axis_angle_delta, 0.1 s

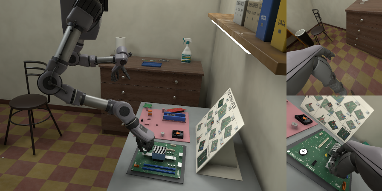R 289 -402 53, -1 1 -100, 97 -25 -1, 5, tips 15 32 124, 22 61 125, 5 45 63, -12 43 56, -28 40 51. L 219 359 139, 39 3 -92, 69 -67 27, 96, tips 15 12 123, 26 -105 124, 5 -106 125, -16 -106 122, -40 -102 103. Base. Camera 143 -1356 713, 12 92 -38, 99 -11 4

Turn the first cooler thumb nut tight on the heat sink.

right position: -0.1 -0.1 0.0; rotation: -0.02 0.00 -1.00 22.6; gripper: 0.0; thumb: 0.2 1.2 -0.4; index: -0.1 -1.4 -0.5; middle: 0.0 0.0 0.0; ring: 0.0 0.0 0.0; little: 0.0 0.0 0.0
left position: 0.0 0.0 0.0
base: 0.0 0.0 0.0
